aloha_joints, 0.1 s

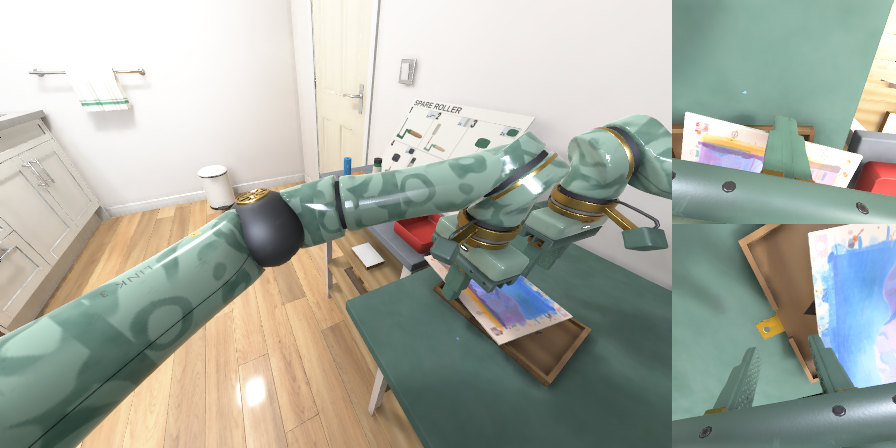R joints 125 40 -99 82 -117 112 -29, 634 -256 66, 1 -2 -100, -55 83 -2, 49. L joints 111 -10 -76 68 -144 131 154, 542 -103 58, 1 2 -100, 83 56 2, 0. Torso joints 124. Base. Camera 259 22 368, 79 21 -58, 26 -97 0
[1.934, -0.174, -1.331, 1.179, -2.505, 2.286, 2.680, 0.00, 2.190, 0.696, -1.736, 1.431, -2.040, 1.961, -0.508, 0.45, 0.124, 0.000, 0.000, 0.000]

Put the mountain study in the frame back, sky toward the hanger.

[1.907, -0.284, -1.312, 1.082, -2.553, 2.263, 2.828, 0.00, 2.175, 0.717, -1.752, 1.412, -2.016, 1.928, -0.673, 0.47, 0.124, 0.000, 0.000, 0.000]
